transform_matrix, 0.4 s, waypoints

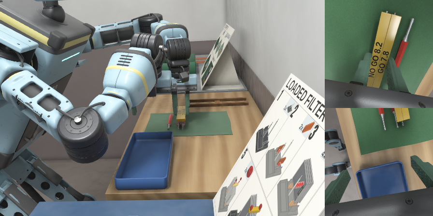R 449 -112 98, -1 35 -94, 100 0 -1, 110. L 517 52 44, 1 0 -100, -100 -1 -1, 27. Base. Camera 598 -1193 413, -11 96 -27, 99 10 -6
right matrix: 0.003 1.000 -0.006 0.449 0.936 0.000 0.352 -0.112 0.352 -0.007 -0.936 0.098; gripper: 0.110
left matrix: 0.008 -1.000 0.007 0.517 -1.000 -0.008 0.001 0.052 0.000 -0.007 -1.000 0.044; gripper: 0.027
base: 0.000 0.000 0.000

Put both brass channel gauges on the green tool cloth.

right matrix: 0.002 1.000 -0.006 0.449 0.936 0.000 0.352 -0.112 0.352 -0.006 -0.936 0.099
left matrix: 0.009 -1.000 0.006 0.515 -1.000 -0.009 -0.002 0.049 0.002 -0.006 -1.000 0.026; gripper: 0.000
